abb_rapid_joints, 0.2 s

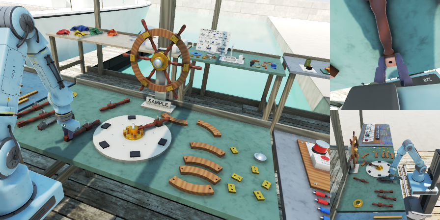R joints -22 30 -13 136 20 19 -8, 408 65 27, 1 0 -100, -18 -98 0, 21. Torso joints 525. Base. Camera -250 -608 651, 84 26 -48, 34 -94 8
MoveAbsJ [-21.7,29.9,-13.3,135.7,20.0,18.6,-7.8], vmax, fine, tool0;
g_MoveTo 20.9;
Set_torso [525.2];
Set_base [0.0,0.0,0.0];

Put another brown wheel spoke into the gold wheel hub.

MoveAbsJ [-23.2,27.5,-15.7,135.1,17.0,22.2,-7.9], vmax, fine, tool0;
g_MoveTo 0.0;
Set_base [0.0,0.1,0.0];
